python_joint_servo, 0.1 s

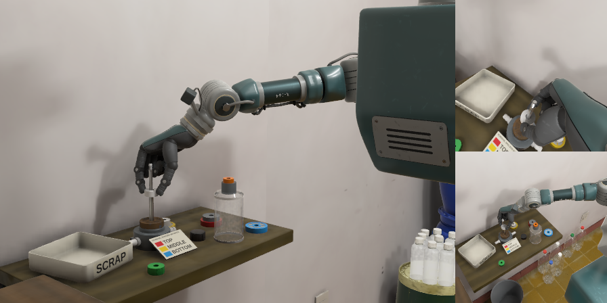R joints 80 28 -92 91 -112 41 -126, 593 91 119, -14 38 -92, 92 39 2, 12, tips 15 28 124, 16 65 125, 6 44 68, -10 40 60, -21 40 54. Torso joints 731. Base. Camera -334 798 412, 70 -69 -19, -70 -71 0
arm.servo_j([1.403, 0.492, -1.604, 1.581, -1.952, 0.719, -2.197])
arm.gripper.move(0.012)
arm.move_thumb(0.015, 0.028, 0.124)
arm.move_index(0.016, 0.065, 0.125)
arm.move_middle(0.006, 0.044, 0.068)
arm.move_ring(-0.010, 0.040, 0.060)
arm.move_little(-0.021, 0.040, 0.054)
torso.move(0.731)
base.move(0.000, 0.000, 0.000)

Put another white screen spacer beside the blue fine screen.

arm.servo_j([1.488, 0.503, -1.562, 1.609, -1.860, 0.802, -2.216])
arm.gripper.move(0.000)
arm.move_thumb(0.016, 0.036, 0.123)
arm.move_index(0.016, 0.056, 0.123)
arm.move_middle(0.006, 0.044, 0.065)
arm.move_ring(-0.010, 0.041, 0.057)
arm.move_little(-0.021, 0.041, 0.052)
